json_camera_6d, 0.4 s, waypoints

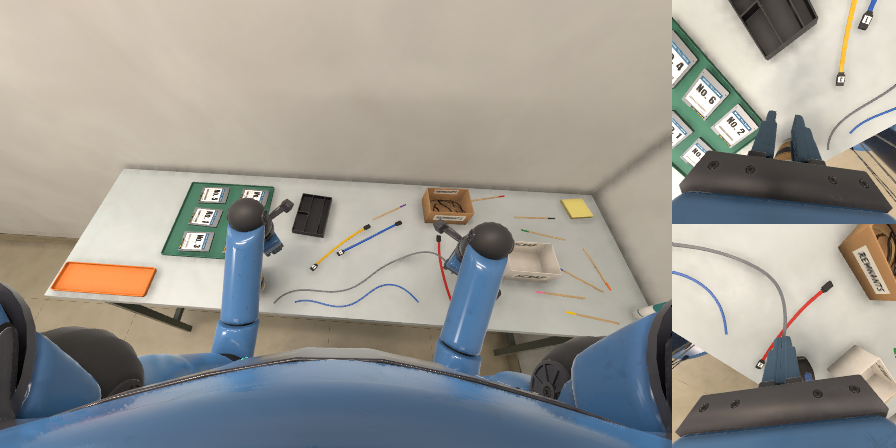R 311 109 732, 6 34 94, 61 -76 23, 0. L -177 59 766, 2 34 94, 58 76 -29, 24. Base. Camera 1596, 0 -51 -86
{"right": {"position": [0.311, 0.109, 0.732], "rotation": [-0.793, -0.555, 0.253, 0.607, -0.760, 0.234], "gripper": 0.000}, "left": {"position": [-0.177, 0.059, 0.766], "rotation": [0.812, -0.553, 0.184, 0.583, 0.760, -0.288], "gripper": 0.024}, "base": [0.000, 0.000, 0.000]}

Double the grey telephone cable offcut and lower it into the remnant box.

{"right": {"position": [0.308, 0.053, 0.724], "rotation": [-0.973, -0.194, 0.127, 0.218, -0.953, 0.211], "gripper": 0.000}, "left": {"position": [-0.177, 0.059, 0.766], "rotation": [0.812, -0.553, 0.184, 0.583, 0.760, -0.288], "gripper": 0.024}, "base": [0.000, 0.000, 0.000]}
